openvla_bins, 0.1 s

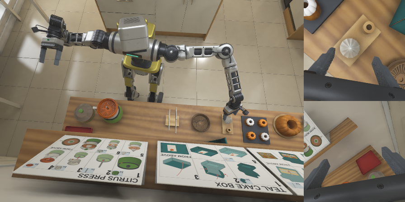R -537 -206 845, -21 98 2, -89 -20 41, 110. L 552 107 1148, 17 62 77, -90 41 -13, 78. Base. Camera 1222, 0 -32 -95

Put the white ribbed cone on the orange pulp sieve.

128 128 128 128 128 128 255 131 131 132 128 128 128 182 128 128 128
